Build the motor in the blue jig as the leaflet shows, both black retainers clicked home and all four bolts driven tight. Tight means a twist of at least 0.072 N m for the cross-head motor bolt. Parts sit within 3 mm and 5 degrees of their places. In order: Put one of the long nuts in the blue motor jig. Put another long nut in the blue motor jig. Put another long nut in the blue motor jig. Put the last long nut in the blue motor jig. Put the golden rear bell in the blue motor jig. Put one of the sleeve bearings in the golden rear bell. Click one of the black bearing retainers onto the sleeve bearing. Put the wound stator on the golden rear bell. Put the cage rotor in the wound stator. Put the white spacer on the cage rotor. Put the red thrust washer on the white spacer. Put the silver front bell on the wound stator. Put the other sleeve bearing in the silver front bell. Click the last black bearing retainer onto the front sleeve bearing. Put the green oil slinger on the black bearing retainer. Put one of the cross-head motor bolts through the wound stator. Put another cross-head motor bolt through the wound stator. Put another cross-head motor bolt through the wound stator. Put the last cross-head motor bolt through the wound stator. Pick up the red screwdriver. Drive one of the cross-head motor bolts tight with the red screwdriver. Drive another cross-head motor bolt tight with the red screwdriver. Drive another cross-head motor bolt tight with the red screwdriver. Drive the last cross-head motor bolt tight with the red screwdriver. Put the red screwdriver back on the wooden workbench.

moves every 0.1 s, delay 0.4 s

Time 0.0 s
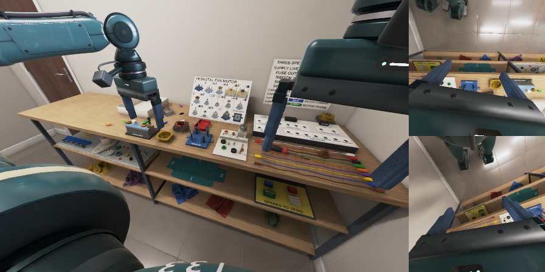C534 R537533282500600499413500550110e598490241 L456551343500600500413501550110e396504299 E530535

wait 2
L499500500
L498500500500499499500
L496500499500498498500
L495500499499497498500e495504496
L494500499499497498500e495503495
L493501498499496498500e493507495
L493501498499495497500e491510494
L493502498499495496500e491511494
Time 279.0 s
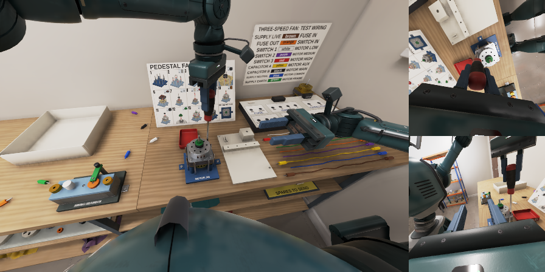C544 R538558312401500484484500599048e633539260 L504557339500600500472500404028e446495291 E490545

L500505500500492500500
L501505499500522500500e499503502
L501503499500545500500e495507505
L500503499500556500500
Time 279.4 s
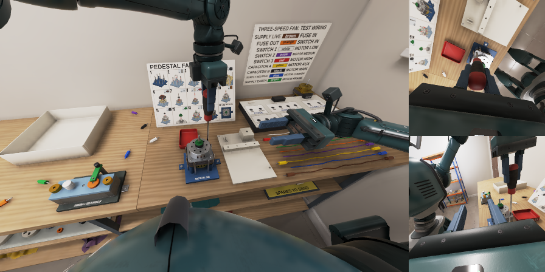C544 R538558312401500484484500599048e632539260 L503557339500600500541500409028e448491288 E490545

L500503499500558499500e490512509
L500503499500558499500
L500503499500558500500e493511507
L499503499500558500500
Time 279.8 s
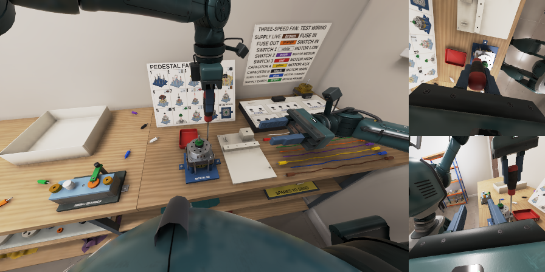C544 R538557312401500484484500599048e632539260 L504557339500600500489500401028e447494290 E490545

L499503499500559500500e494511507
L499503499500559500500
L499503500500558500500e495512506
L498503500500558500500
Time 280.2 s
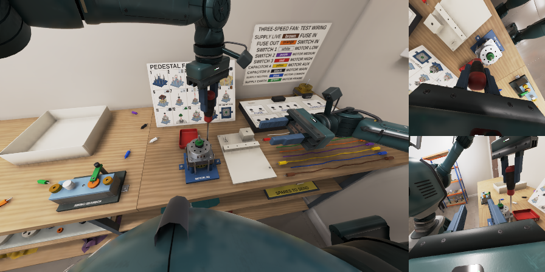C544 R538557312401500484484500599048e632539260 L504557339500600500418500443028e443498293 E490545

L498503500500558500500e496511505
L498503500501558500500
L498503501501558500500e497510505
L498503501500558500500
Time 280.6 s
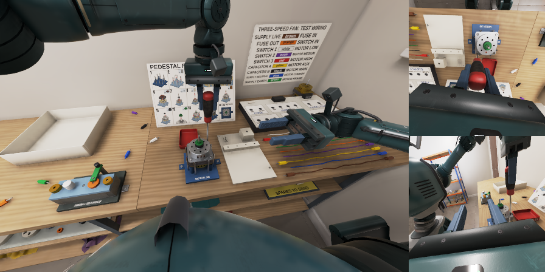C544 R538558312401500484484500599048e632539260 L503557338500600499403500525028e441503296 E490545

L499503501500558500500e499509504
L499503502501558500500
L499503502501559500500
L499503502501558500500e499509504
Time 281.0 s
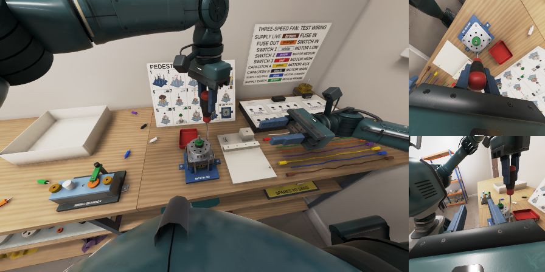C544 R538557312401500484484500599048e632539260 L503557338500600499455501589028e439507298 E490545

L499503502501558500500
L499503502501558500500e500507503
L499503502501554500500
L500503502501534500500
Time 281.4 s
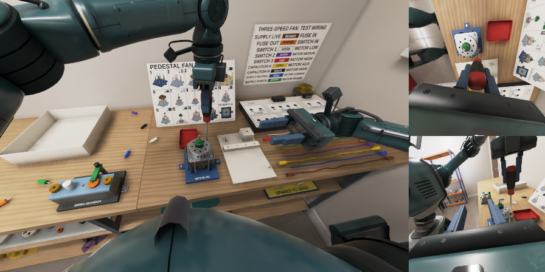C544 R538557312401500484484500599048e632539260 L503557339500600499538501592028e439511299 E490545

L500503501500513500500
hold
hold
L499500501
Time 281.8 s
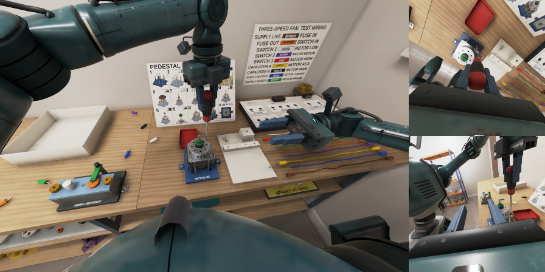C544 R538557312401500484484500599048e632539260 L503557339500600500589500545028e439513300 E490545

L499497501500496501500
L499496500500476501500e502493498
L499497499501455501500e500490497
L500498499500446500500
L500499499500444500500e500493497
